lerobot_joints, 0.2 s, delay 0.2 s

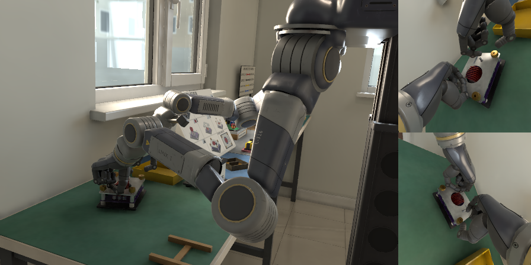R joints 8 55 -71 76 47 -58 7, 516 102 62, 2 2 -100, 60 80 3, 17, tips 17 26 106, 16 73 109, 7 44 74, -10 40 66, -22 39 60. L joints 68 36 -81 98 36 -59 0, 521 212 38, 11 -3 -99, -94 33 -12, 0, tips 17 -41 104, 20 -51 106, 7 -45 63, -10 -43 56, -22 -42 51. Torso joints 537. Base. Camera 6 882 386, 38 -90 -21, -92 -40 5
{"right_j1.pos": 8.3, "right_j2.pos": 55.2, "right_j3.pos": -71.3, "right_j4.pos": 75.8, "right_j5.pos": 46.7, "right_j6.pos": -58.4, "right_j7.pos": 7.3, "right_grip.pos": 18, "right_thumb_x.pos": 16.9, "right_thumb_y.pos": 26.2, "right_thumb_z.pos": 106.2, "right_index_x.pos": 16.2, "right_index_y.pos": 73.1, "right_index_z.pos": 109.2, "right_middle_x.pos": 6.7, "right_middle_y.pos": 43.5, "right_middle_z.pos": 73.9, "right_ring_x.pos": -10.2, "right_ring_y.pos": 40.0, "right_ring_z.pos": 66.2, "right_little_x.pos": -21.8, "right_little_y.pos": 38.6, "right_little_z.pos": 59.7, "left_j1.pos": 67.7, "left_j2.pos": 36.3, "left_j3.pos": -80.5, "left_j4.pos": 98.1, "left_j5.pos": 36.4, "left_j6.pos": -58.5, "left_j7.pos": 0.1, "left_grip.pos": 0, "left_thumb_x.pos": 16.7, "left_thumb_y.pos": -41.1, "left_thumb_z.pos": 103.6, "left_index_x.pos": 19.5, "left_index_y.pos": -51.1, "left_index_z.pos": 105.7, "left_middle_x.pos": 6.6, "left_middle_y.pos": -45.2, "left_middle_z.pos": 62.7, "left_ring_x.pos": -10.1, "left_ring_y.pos": -42.7, "left_ring_z.pos": 56.0, "left_little_x.pos": -22.0, "left_little_y.pos": -42.1, "left_little_z.pos": 50.7, "t1.pos": 536.9, "forward.pos": 0.0, "left.pos": 0.0, "turn_left.pos": 0.0}

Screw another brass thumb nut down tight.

{"right_j1.pos": 1.2, "right_j2.pos": 63.0, "right_j3.pos": -65.6, "right_j4.pos": 57.6, "right_j5.pos": 67.2, "right_j6.pos": -58.6, "right_j7.pos": -21.7, "right_grip.pos": 15, "right_thumb_x.pos": 16.9, "right_thumb_y.pos": 26.4, "right_thumb_z.pos": 106.3, "right_index_x.pos": 17.2, "right_index_y.pos": 67.1, "right_index_z.pos": 108.2, "right_middle_x.pos": 6.7, "right_middle_y.pos": 43.5, "right_middle_z.pos": 74.0, "right_ring_x.pos": -10.3, "right_ring_y.pos": 39.9, "right_ring_z.pos": 66.2, "right_little_x.pos": -21.5, "right_little_y.pos": 38.6, "right_little_z.pos": 59.7, "left_j1.pos": 67.7, "left_j2.pos": 35.8, "left_j3.pos": -81.2, "left_j4.pos": 96.6, "left_j5.pos": 36.0, "left_j6.pos": -58.1, "left_j7.pos": -0.5, "left_grip.pos": 0, "left_thumb_x.pos": 18.1, "left_thumb_y.pos": -45.9, "left_thumb_z.pos": 103.7, "left_index_x.pos": 20.6, "left_index_y.pos": -45.1, "left_index_z.pos": 104.0, "left_middle_x.pos": 6.6, "left_middle_y.pos": -44.8, "left_middle_z.pos": 63.4, "left_ring_x.pos": -10.4, "left_ring_y.pos": -42.6, "left_ring_z.pos": 56.1, "left_little_x.pos": -21.7, "left_little_y.pos": -42.1, "left_little_z.pos": 50.5, "t1.pos": 536.1, "forward.pos": 0.0, "left.pos": 0.0, "turn_left.pos": 0.0}
